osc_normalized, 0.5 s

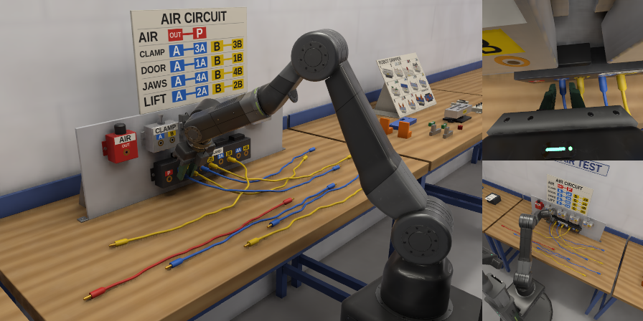R 705 189 69, 49 5 -87, 10 -100 0, 26. Base. Camera -362 846 555, 73 -59 -34, -64 -77 -1

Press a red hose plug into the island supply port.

[-0.058, -0.015, 0.067, 0.000, 0.000, -0.014, 0.53, 0.000, 0.000, 0.000]
